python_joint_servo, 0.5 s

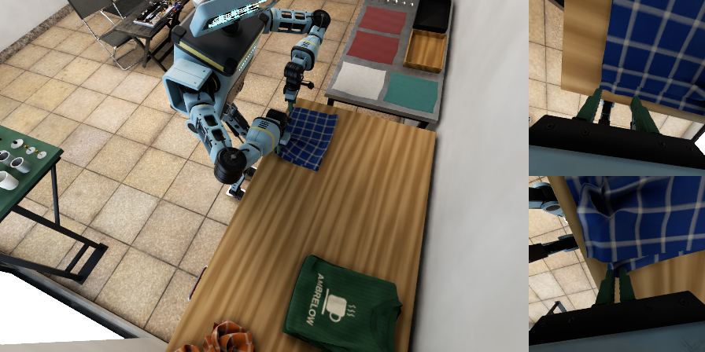R joints 105 46 -104 131 72 -79 -1, 348 -174 848, 0 0 -100, 100 -5 0, 10. L joints 101 36 -101 132 70 -83 101, 320 119 846, 1 0 -100, 5 -100 0, 52. Torso joints 434. Base. Camera 622 -848 1852, -24 45 -86, 92 38 -5
right.servo_j([1.831, 0.809, -1.809, 2.281, 1.261, -1.379, -0.010])
right.gripper.move(0.010)
left.servo_j([1.765, 0.629, -1.767, 2.304, 1.215, -1.455, 1.759])
left.gripper.move(0.052)
torso.move(0.434)
base.move(0.000, 0.000, 0.000)

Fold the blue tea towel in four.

right.gripper.move(0.005)
left.servo_j([1.715, 0.625, -1.803, 2.273, 1.145, -1.427, 1.736])
